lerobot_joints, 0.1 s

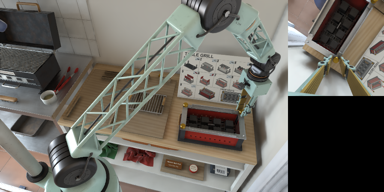R joints 39 47 90 0 43 -165, 697 -538 144, 0 0 -100, 81 58 0, 35. Torso joints 153. Base. Camera -176 -402 1054, 61 32 -72, 41 -91 -5
{"j1.pos": 38.9, "j2.pos": 46.5, "j3.pos": 90.5, "j4.pos": 0.0, "j5.pos": 42.9, "j6.pos": -164.7, "grip.pos": 20, "t1.pos": 152.9, "forward.pos": 0.0, "left.pos": 0.0, "turn_left.pos": 0.0}

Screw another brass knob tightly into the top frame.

{"j1.pos": 38.9, "j2.pos": 46.5, "j3.pos": 90.5, "j4.pos": 0.0, "j5.pos": 42.9, "j6.pos": -164.8, "grip.pos": 0, "t1.pos": 152.9, "forward.pos": 0.0, "left.pos": 0.0, "turn_left.pos": 0.0}
